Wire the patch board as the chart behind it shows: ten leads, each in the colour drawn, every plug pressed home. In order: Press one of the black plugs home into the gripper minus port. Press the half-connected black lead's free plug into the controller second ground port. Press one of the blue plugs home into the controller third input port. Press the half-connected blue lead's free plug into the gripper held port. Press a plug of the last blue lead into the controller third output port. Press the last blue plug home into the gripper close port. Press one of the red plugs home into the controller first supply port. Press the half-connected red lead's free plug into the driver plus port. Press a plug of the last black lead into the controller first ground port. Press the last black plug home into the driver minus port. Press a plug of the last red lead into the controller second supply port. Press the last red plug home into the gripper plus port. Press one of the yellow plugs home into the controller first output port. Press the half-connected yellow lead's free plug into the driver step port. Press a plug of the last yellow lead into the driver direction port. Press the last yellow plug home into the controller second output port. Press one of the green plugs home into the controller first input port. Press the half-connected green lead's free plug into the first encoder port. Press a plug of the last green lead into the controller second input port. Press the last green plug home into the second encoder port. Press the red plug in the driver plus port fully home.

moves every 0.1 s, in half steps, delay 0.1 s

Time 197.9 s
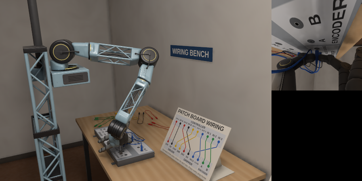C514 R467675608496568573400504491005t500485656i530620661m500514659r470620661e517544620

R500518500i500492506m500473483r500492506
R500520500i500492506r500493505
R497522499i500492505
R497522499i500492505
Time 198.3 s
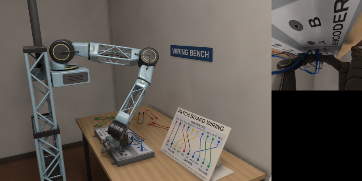C514 R467676608496568573400504491005t500485656i530612667m500514659r470608670e517545620

R499518498
R499520498i500493504r500502499
hold
hold
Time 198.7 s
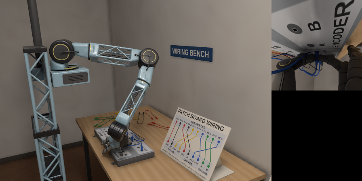C514 R467677608496568573400504491005t500485656i530604672m500514658r470606672e517546620

Ri500497501
R498514501
Ri500498501
R498510501t500513493i500504498m500478487r500503498
R498506501t500504498i500516491m500491495r500507495
R498504501t500497501i500521486m500502501r500514489
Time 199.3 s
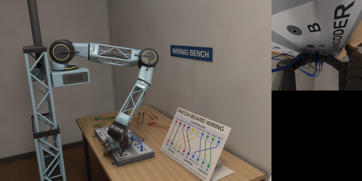C514 R467677607496568573400504491005t500485656i530599675m500514658r470609670e517546620

R500500500t500495502i500520486m500505502r500512490
R500488491t500495502m500506502
R503472481t500496502i500507494r500508493
R509442466491500500500t500498501m500502500r500503497
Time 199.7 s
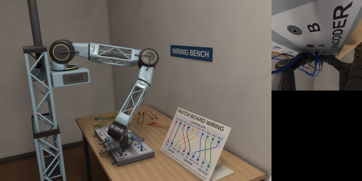C514 R467677607496568573400504491013t500480657i530622660m500517660r470619662e517546619

R517414458477500503500r500505496e505412546
R524392465469502505500t500501500m500499500e497386580
R530380478470504506500
R541380500475512513500r500501499
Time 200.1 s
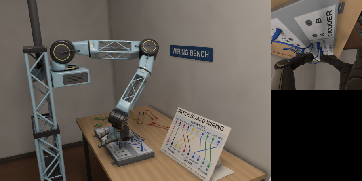C514 R470660599496577563400501492017t500479658i530625657m500519660r470623658e518529627

R556388524482524519500e463362601
R557418547482530519500e452384615
R549454564477530517500e440414622
R544480570473530514500e429432629
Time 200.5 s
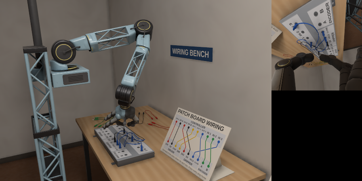C514 R480638602495586551401490508015t500480658i530625657m500518660r470624657e511501648

R542486571472528512500e422436621
R536488574472528510500e419418594
R531488576472528510500e420402567
R525490578471530508500e414416568
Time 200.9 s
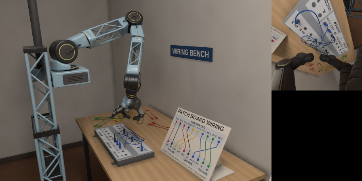C514 R489635617495594534406484531015t500480658i530625657m500518660r470624657e496486672

R524492577471528508500
R521494574473526507500
R520494566477526508500
R517496560479526507500
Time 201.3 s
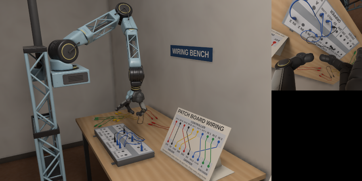C514 R494633634493599514418487555015t500480658i530625657m500518660r470624657e475471690

R517496560479526507500
R516498563482526508500e433518566
R517498560484528509500e437532566
R518498557485530511500
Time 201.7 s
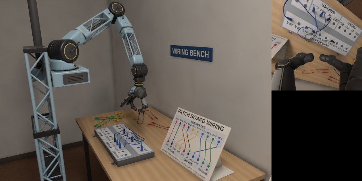C514 R498632645490599504429490570015t500480658i530625657m500518660r470624657e465471699

R519498559485530511500
R523500562486534513500
R522502571487538515500
R526502574487542516500
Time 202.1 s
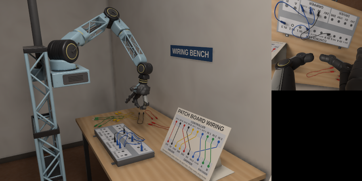C514 R502631657481598496447493585015t500480658i530625657m500518660r470624657e455478709

R529504581492550521500
R533506590496556526500
R539510594499560529500
R541510595505562531500
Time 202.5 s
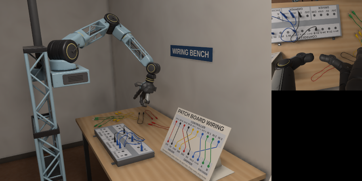C514 R507632675466594499481495598015t500480658i530625657m500518660r470624657e455489713

R542512597509562531500
R544514596515560530500
R545520598519560529500
R546526596523560527500
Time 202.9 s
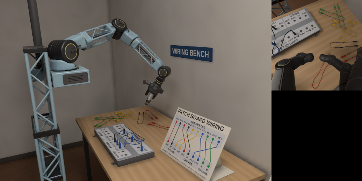C514 R516634696450584520526492596015t500480658i530625657m500518660r470624657e469498707

R537556580521550524500
R528588560520538515500
R519616538515526509500
R511624521510516502500e533606475
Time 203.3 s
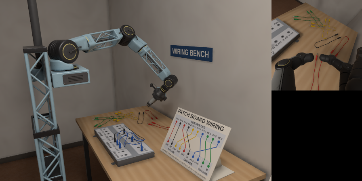C514 R524645713448571547558489581015t500480658i530625657m500518660r470624657e483512698

R504620509506510499500e522606480
R502610504
R503592501504506498500
R502572499
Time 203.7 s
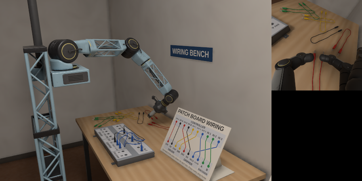C514 R525669717449568553564488576015t500480658i530625657m500518660r470624657e488534693

R504548498
R502530499
R500514500
hold
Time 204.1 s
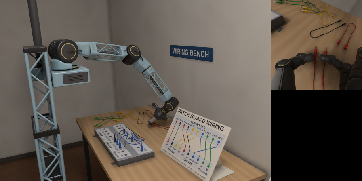C514 R526681717450567555565487575015t500480658i530625657m500518660r470624657e490544689

hold
hold
hold
R498500501
R495502504
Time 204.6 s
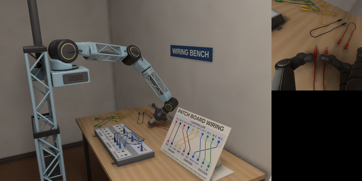C514 R526681717451568555565486575015t500480658i530625657m500518660r470624657e489544689

R494502507
R492502508
R492504506
R492506506
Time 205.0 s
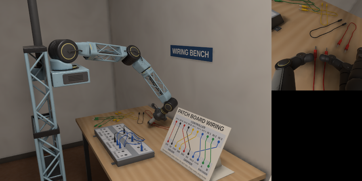C514 R525682718451568555565486575015t500480658i530625657m500518660r470624657e489544690

R493506505
R495506504
R497508503
R499510503
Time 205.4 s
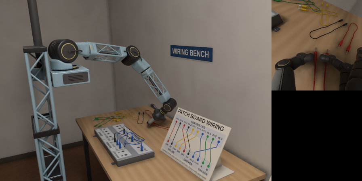C514 R523683720451568555565486575015t500480658i530625657m500518660r470624657e488545691

R500510500
R502510499
R500510500
R500510500
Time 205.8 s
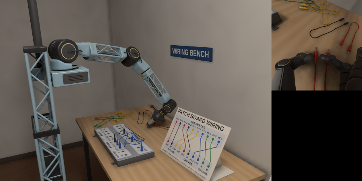C514 R523686720451568555565486575015t500480658i530625657m500518660r470624657e488547690

R499512498
R499512498
R500510500
R500498500
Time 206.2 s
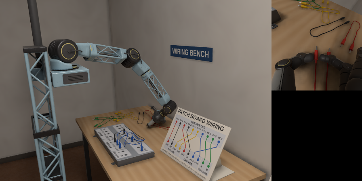C514 R523687720451568555565486575014t500480657i530625657m500518660r470624657e488549689

Rt500499501
hold
hold
R500500500
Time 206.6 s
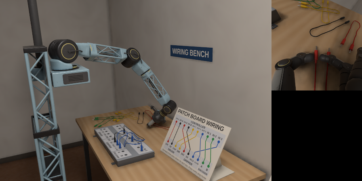C514 R523687720451568555565486575014t500480658i530625657m500518660r470624657e488548690

hold
R500502500t500501500m500499500
R500506500t500503499i500497502m500496498r500498502
R500508500t500505498i500493506m500492496r500493506
Rt500509496i500493506m500486493r500493506
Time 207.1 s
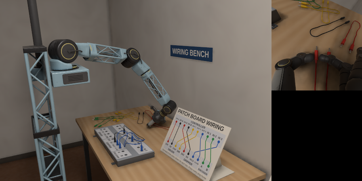C514 R523687720451568555565486575009t500482657i530622659m500514658r470623658e488549689

Rt500511495i500492506m500484492r500493506
R500504500500498500500i500492506r500492506
R500502500500498500500t500511495i500492506m500485492
R498494501t500511494i500492505r500492506
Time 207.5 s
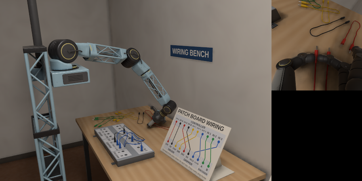C514 R523687720451568555564485575005t500483657i530613666m500512658r470620661e488549689

R498480501t500512494i500492505m500484491r500492506
R498464501i500492505m500483491r500492506
R500456500t500511494i500492505m500484491r500492505
R502456499t500507496i500491504m500489494r500492505
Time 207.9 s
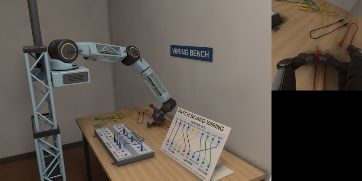C514 R523682720451568555565486575004t500484658i530604672m500512659r470611667e488545691

R502466499t500505497i500495503m500492496r500492505
R500482500i500496502r500492505
Ri500497501r500493504
Ri500499500
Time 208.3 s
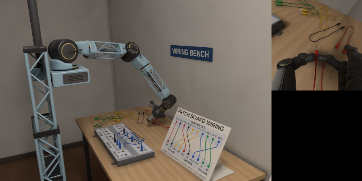C514 R523677720451568555564486575004t500484658i530597676m500512659r470602673e488538692

Ri500499500
R500490500t500507496m500490494
R500472500t500508496m500489494r500499500
R497446499497500499500m500488493
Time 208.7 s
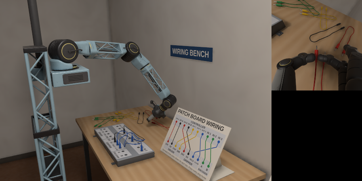C514 R523676720451568555564486575004t500484658i530595676m500512659r470599675e488538693

R493416499496500495500r500498500
R481400495494500492500t500509495m500487493r500497501
R459406485497498482500t500511494m500484491
R438422477498496475500t500513492m500481488
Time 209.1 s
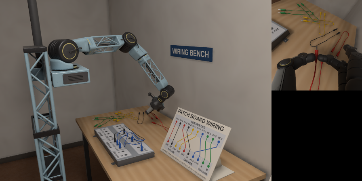C514 R520658719455572553564485575004t500484658i530595676m500512659r470596676e484521698

R423444473504494470500t500514491m500479486e431400543
R412466468512492467500t500515490m500476484e440422533
R403480463513494464500t500517489m500474482e446436526
R399486463502498460500e429440533
